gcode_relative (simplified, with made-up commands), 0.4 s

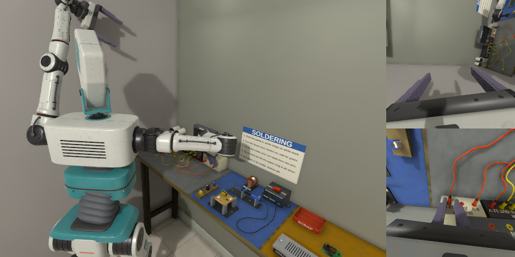R 420 -538 861, 36 -28 -89, 71 70 6, 24. L 452 41 1616, 62 -64 -45, -51 10 -85, 128. Base. Camera -722 -426 1516, 94 2 -34, 4 -100 4

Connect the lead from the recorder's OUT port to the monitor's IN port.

T1 G91 G1 X22.3 Y75.4 Z38.0 A12.0 B-6.5 C-10.3 S23.6
